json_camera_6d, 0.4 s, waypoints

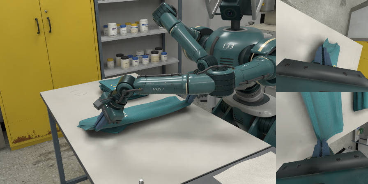R 226 31 1239, -19 65 73, -41 -73 55, 5. L -146 121 1058, -52 67 52, -42 -74 53, 4. Base. Camera 1348, -5 -93 -36
{"right": {"position": [0.226, 0.031, 1.239], "rotation": [-0.893, 0.196, -0.404, -0.408, -0.732, 0.545], "gripper": 0.005}, "left": {"position": [-0.146, 0.121, 1.058], "rotation": [-0.744, -0.058, -0.665, -0.418, -0.736, 0.532], "gripper": 0.004}, "base": [0.000, 0.000, 0.000]}

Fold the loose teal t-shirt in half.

{"right": {"position": [0.234, 0.051, 1.231], "rotation": [-0.893, 0.199, -0.403, -0.414, -0.715, 0.563], "gripper": 0.006}, "left": {"position": [-0.137, 0.141, 1.050], "rotation": [-0.758, -0.051, -0.650, -0.423, -0.721, 0.550], "gripper": 0.000}, "base": [0.000, 0.000, 0.000]}
